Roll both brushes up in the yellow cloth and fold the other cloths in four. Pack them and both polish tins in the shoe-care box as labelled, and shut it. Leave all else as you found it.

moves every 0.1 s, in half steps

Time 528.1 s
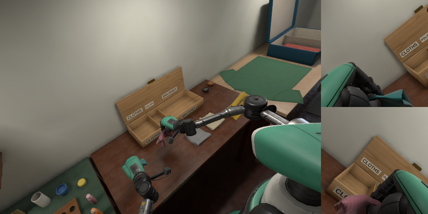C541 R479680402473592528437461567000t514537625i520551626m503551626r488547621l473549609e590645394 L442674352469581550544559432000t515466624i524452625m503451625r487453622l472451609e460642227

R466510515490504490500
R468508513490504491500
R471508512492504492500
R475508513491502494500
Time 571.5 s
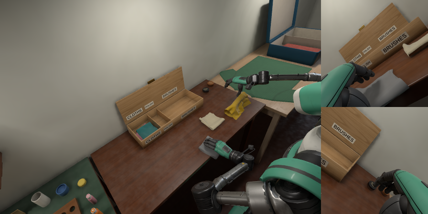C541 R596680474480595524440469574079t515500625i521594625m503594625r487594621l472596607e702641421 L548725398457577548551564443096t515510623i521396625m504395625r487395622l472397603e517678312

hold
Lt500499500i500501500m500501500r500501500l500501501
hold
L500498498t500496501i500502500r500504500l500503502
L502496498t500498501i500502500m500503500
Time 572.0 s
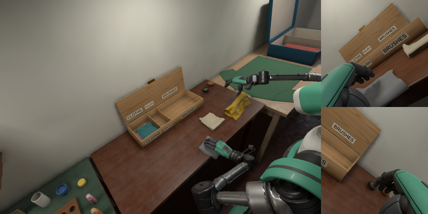C541 R596680474480595524440469574079t515500625i521594625m503594625r487594621l472596607e702641421 L548725398457577548551564443096t515509624i521398625m504396625r487397622l472398604e517678312

L503496497t500495501i500505501m500506501r500504500l500503502
L503496497t500498500i500503500m500501500r500504500l500503502
L501496496t500493501i500503501m500501500r500505500l500504502
L500496498t500499500i500501500m500502500r500501500l500502501
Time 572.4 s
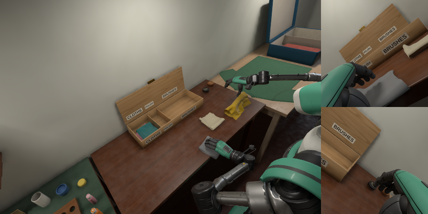C541 R596680474480595524440469574079t515500625i521594625m503594625r487594621l472596607e702641421 L548724398457577548551564443087t515503625i521402626m504399625r487403622l472403606e517678311

L502496498t500496500i500504500m500505500r500505500l500503501
L503496497m500505500l500503501
L503496497t500497500i500503500m500505500l500503501
L503496495t500496500i500504500m500505500r500505500l500503502
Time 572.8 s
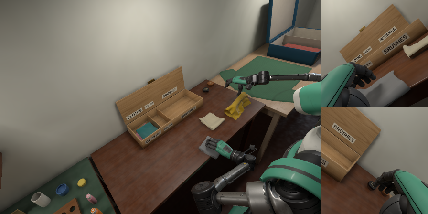C541 R596680474480595524440469574079t515500625i521594625m503594625r487594621l472596607e702641421 L549724397457577548551564443080t515500625i521406626m504405625r487407622l472406607e517678311

L503496495i500504500m500505500r500505500l500505502
L503496495t500497500m500505500r500505500
L505496497t500493500i500504500m500505500r500505500l500505501
L505498497t500497500i500504500m500505500r500505500l500502500
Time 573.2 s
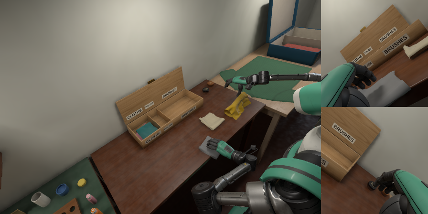C541 R596680474480595524440469574079t515500625i521594625m503594625r487594621l472596607e702641421 L550723396457577548551564443068t515494625i521411626m504412625r488413622l473415610e517678311

L505498497t500492500i500509500m500505500r500505500l500500499
L503496495t500497500i500504500m500505500r500505500l499498499
L503496495t500492500i500507500m500505500r500505500l499503498
L503496495t500497500m500505500r500505500l499504498
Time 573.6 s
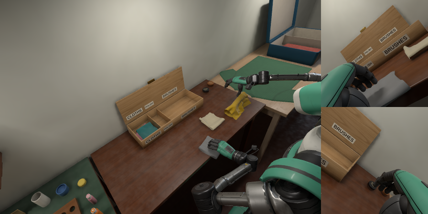C541 R596680474480595524440469574079t515500625i521594625m503594625r487594621l472596607e702641421 L550723395457577548551564443054t515488625i521419626m504418625r488420622l473419611e517678311

L505496495t500492500i500505500m500505500r500505500l499496499
L505496495t500496500i500505500m500505500r500505500l500489499
L503498495t500492500i500505500m500505500r500505500l500490499
L503498495t500496500i500506500m500505500r500505500
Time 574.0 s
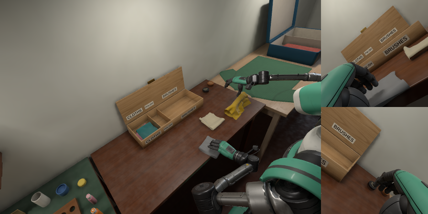C541 R596680474480595524440469574079t515500625i521594625m503594625r487594621l472596607e702641421 L551722394457577548551564443042t516481625i521425626m504424625r488426622l472410609e517679311

L503496495t499496500i500506500m500505500r500505500
L505496495t499495500i500506500m500505500r500505500
Li500506500m500505500r500505500
L503498497t500495500i500506500m500505500r500505500
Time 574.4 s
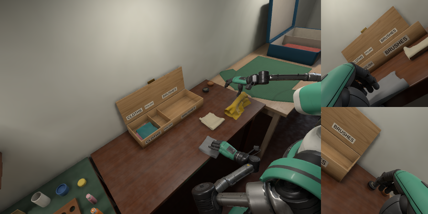C541 R596680474480595524440469574079t515500625i521594625m503594625r487594621l472596607e702641421 L552721394457577548551564443030t515476625i521432626m504430625r488432622l472409609e517679310

L503496495t500495500i500506500m500505500r500505500
L503496495t500495500i500506500m500505500r500505500
L505496495t500495500i500506500m500505500r500505500
Lt500495500i500505500m500505500r500505500
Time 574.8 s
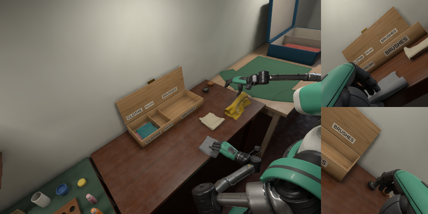C541 R596680474480595524440469574079t515500625i521594625m503594625r487594621l472596607e702641421 L553721393457577548551564443019t515471625i521439626m504436625r488437622l472409609e517679310

L505496497t500495500i500507500m500505500r500505500
L503496497t500495500i500507500m500505500r500506500e499496506
L503498497t500494500i500507500m500505500r500506500
Lt500494500i500507499m500505500r500506500
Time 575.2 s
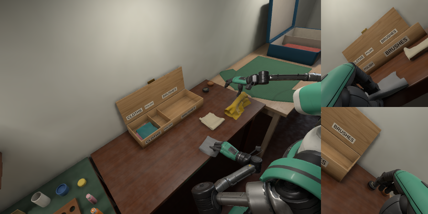C541 R596680474480595524440469574079t515500625i521594625m503594625r487594621l472596607e702641421 L553720392457577548551564443005t515465625i521446626m504442625r488445622l472409609e517678311

L500498498t500494499i500507498m500505500r500506500
Lt500493499m500505500r500506500
Li500504499m500505500r500506500
L500500500t500496499i500503499m500506499
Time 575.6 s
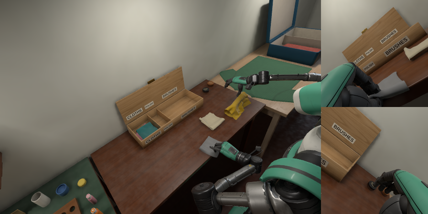C541 R596680474480595524440469574079t515500625i521594625m503594625r487594621l472596607e702641421 L553720392457577548551564443002t515464626i522447626m504447626r488452622l472409609e517678311

Lm500507499
Lt500490497i499507498m500503498r500501499
Lt501481494i498510496m500504497
Lt502473490i498514494m500505496l500501500
Lt503473489i498515494
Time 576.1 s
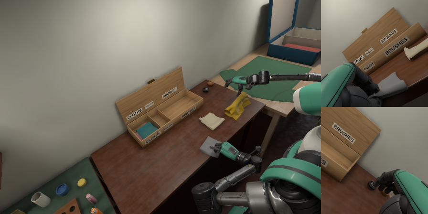C541 R596680474480595524440469574079t515500625i521594625m503594625r487594621l472596607e702641421 L553720392457577548551564443000t514463625i521447626m503448626r488453622l472410609e517679311

hold
Ll500502501
Lm501507497
hold
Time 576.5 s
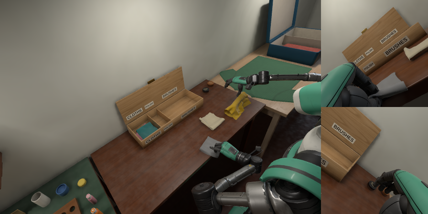C541 R596680474480595524440469574079t515500625i521594625m503594625r487594621l472596607e702641421 L553720392457577548551564443000t514462625i518446626m503448626r487453622l472412610e517679311

Ll501499500
hold
R497502495t500499500i500501500m501502500r500502500l500501500 L500496500
R491508488498500498500 L498490500
R485514478495500497500t500497500i500503500m500503500r500503500l500502499 L498484502
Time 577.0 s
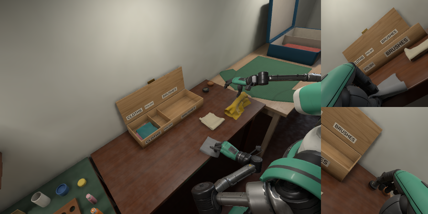C541 R595681473481595523440470574081t515499625i521595625m504595625r487596621l472595607e702641421 L553719392457577548551564443000t514462625i518446626m503448626r488453622l473412610e517678311

R482518473495498497500 L497480503
R478520468495498495500t500496500i500504500m500504500r500504500l500504498 L497478503
R477522466493498494500m500503500r500503500 L495474503
R474524463493498494500t501496500i500504500m500504500r500504500l500505498 L495470503
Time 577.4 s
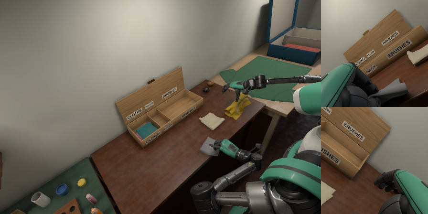C541 R591686466484597519438476575090t514494625i521599625m504599625r487600622l473597606e699643423 L553714393457577548551564443000t514462625i518446626m503448626r488453622l473412610e516677311

R474526463493498494500 L495470505
R474528461493500494500t500497499i500503500m500504500r500504500l500505498 L495470505e492486506
R474528461491500494500 L495470505e490484506
R472528461491498494500t500497499i500502499m500503500r500503500l500502499 L492468506
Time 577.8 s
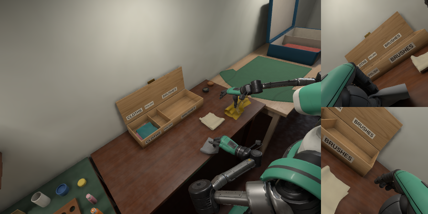C541 R586692458488598513437482575096t515491624i521603625m504603625r487604622l473601604e693646426 L552708394457577548551564443000t514462625i518446626m503448626r488453621l473412610e514674311

R473526465493498494500 L492468506
R477526468493498494500m500502500l499502499 L488466508
R478526468493498494500t500499500r500501500 L486466509498502498500
R480528471493498494500 L481464512
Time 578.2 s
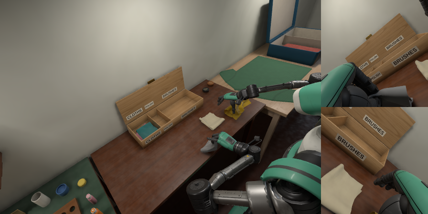C541 R581697451492599508435489575096t515489623i521600626m504605626r487606622l472603603e687649428 L549702396458577547551563442000t514462625i518446626m503448626r488453621l473412610e512671310

R482528473493500494500 L478462514498502498500e483472494
R483528476493500494500 L478462514497502497500
R483526476493500494500 L476464513497502497500
R483528478493498494500e474506506 L475468513497502497500
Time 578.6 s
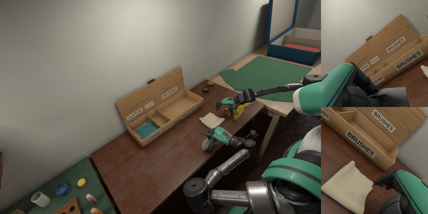C541 R578703446496600503434495575096t515489623i521600626m504605626r487606622l472603603e682652429 L544694398460579547552561440000t514462625i518446626m503448626r488453621l473412610e509666309

R483528478495498495500 L474468515498504498500
R485528478495498495500 L473472512496504499500
R486530478493500494500 L473474510497502497500
R488528481493500494500 L471476510497502497500
